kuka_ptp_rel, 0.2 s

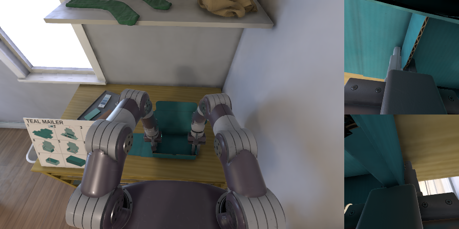R joints -10 77 9 74 6 47 4, 387 -115 27, -47 0 -88, 0 -100 0, 15. L joints -9 59 33 77 0 11 9, 435 127 15, 0 0 -100, 0 -100 0, 7. Torso joints 842. Base. Head 2 54. Camera 10 3 899, 59 2 -80, 4 -100 0

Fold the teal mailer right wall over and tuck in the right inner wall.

R: PTP_REL {A1 -0.05, A2 0.12, A3 0.01, A4 -0.09, A5 0.03, A6 -0.05, A7 0.02}
R: GRIP(9.1)
L: PTP_REL {A1 0.01, A2 -0.07, A3 0.01, A4 0.07, A5 0.02, A6 -0.01, A7 -0.03}
L: GRIP(0.1)
